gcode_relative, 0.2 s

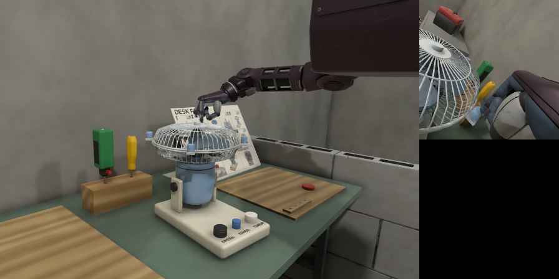R 593 -80 243, 3 34 -94, 34 88 33, 0, tips 17 37 67, 15 40 105, 5 36 62, -9 34 56, -18 33 50. Base. Camera -127 381 363, 81 -55 -20, -56 -83 4

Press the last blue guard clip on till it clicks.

G91 G1 X-2.5 Y2.6 Z-1.8
